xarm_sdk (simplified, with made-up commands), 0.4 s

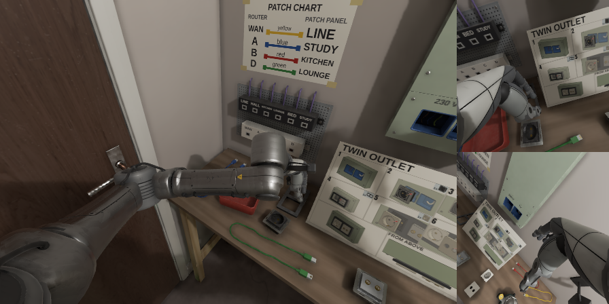R 446 -482 1328, 0 0 -100, 100 0 0, 104, tips 9 -10 133, 25 112 135, 7 113 135, -11 113 131. L 594 -46 968, -9 -34 -93, -98 19 3, 11, tips 15 -32 134, 16 -70 135, 7 -47 81, -10 -43 72. Base. Head 19 37. Camera 137 26 1430, 76 26 -60, 32 -95 0
right.set_servo_cartesian([445.8, -482.5, 1327.9, -179.9, -0.1, 90.0])
right.set_gripper_position(850)
right.move_thumb(8.8, -9.9, 133.1)
right.move_index(24.9, 112.2, 134.9)
right.move_middle(6.5, 112.7, 135.4)
right.move_ring(-11.4, 113.1, 131.4)
left.set_servo_cartesian([593.8, -45.7, 968.2, 178.3, -20.7, -100.6])
left.set_gripper_position(88)
left.move_thumb(15.5, -31.6, 133.8)
left.move_index(16.4, -69.5, 135.4)
left.move_middle(6.9, -47.5, 80.6)
left.move_ring(-10.3, -43.3, 71.7)
base.move(0.0, 0.0, 0.0)
head.move(19.0, 36.8)

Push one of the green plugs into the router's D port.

right.set_servo_cartesian([445.7, -482.6, 1328.0, -179.9, 0.0, 90.0])
left.set_servo_cartesian([542.2, -51.3, 892.7, 179.8, -29.6, -100.9])
left.set_gripper_position(87)
left.move_thumb(15.1, -31.4, 133.8)
left.move_index(16.8, -70.2, 135.2)
left.move_middle(6.8, -47.4, 80.8)
left.move_ring(-10.3, -43.3, 71.8)
